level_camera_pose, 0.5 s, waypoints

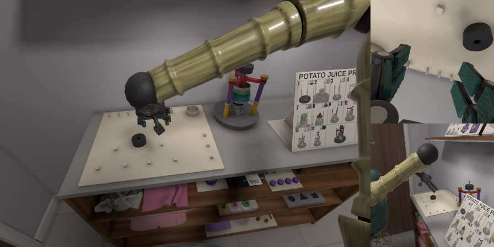R -109 389 470, -7 82 57, -99 0 -12, 70. Base. Head -3 41. Camera 526, 0 66 75, 100 0 0
R473597368493582557401500488070 B500500500 E500500

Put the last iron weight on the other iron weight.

R453613364492582557401500486070
